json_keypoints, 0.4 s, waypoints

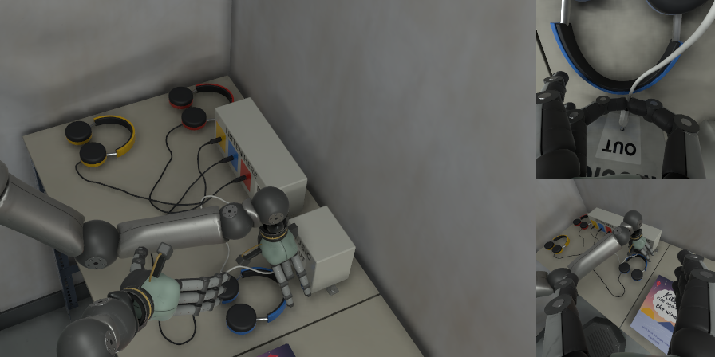R 467 17 1259, 44 72 -54, 84 -54 -2, 126, tips 0 -75 145, 23 74 147, 0 74 147, -23 74 147. L 692 252 890, 16 -3 -99, -40 91 -9, 0, tips 0 11 129, 23 -79 145, 0 -5 132, -23 -78 145. Base. Camera 458 -733 2374, 12 64 -76, 99 -11 6
{"right": {"points": [413.7, -69.1, 1323.3, 405.4, 56.3, 1260.4, 528.6, -22.3, 1257.3], "thumb": [0.0, -75.3, 145.1], "index": [23.0, 73.6, 146.7], "middle": [0.0, 73.6, 146.7], "ring": [-23.0, 73.6, 146.7]}, "left": {"points": [673.3, 254.7, 1008.2, 688.0, 260.8, 888.8, 696.0, 242.6, 890.6], "thumb": [0.0, 11.2, 128.8], "index": [23.0, -79.0, 145.0], "middle": [0.0, -4.7, 131.7], "ring": [-23.0, -78.1, 145.3]}, "base": [0.0, 0.0, 0.000]}

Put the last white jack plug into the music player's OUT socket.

{"right": {"points": [414.3, -69.0, 1323.2, 405.9, 56.3, 1260.2, 529.1, -22.3, 1257.1]}, "left": {"points": [677.7, 255.9, 1013.1, 692.4, 262.0, 893.8, 700.4, 243.7, 895.5], "thumb": [0.0, -3.7, 118.9], "index": [23.0, -78.6, 145.2], "middle": [0.0, 20.3, 110.7], "ring": [-23.0, -78.5, 145.1]}}
